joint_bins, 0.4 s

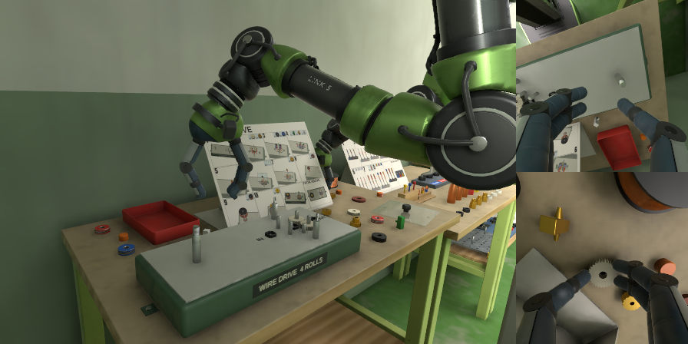R joints 13 20 61 40 -70 99, 601 -277 20, 0 0 -100, -54 -84 0, 28, tips 0 -23 145, 12 22 147, -12 22 147. L joints 11 -22 135 -32 -88 -130, 330 327 193, 0 0 -100, 39 92 0, 39, tips 0 29 145, 12 -28 147, -12 -28 147. Torso joints 787. Base. Camera -136 620 360, 75 -62 -24, -63 -77 3

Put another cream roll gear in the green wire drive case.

143 102 197 127 73 128 27 128 128 128 128 128 128 128 128 128 128 128 128 128 128 128 80 128 128 128 128 128 128 128 128 128 128 128 128 128
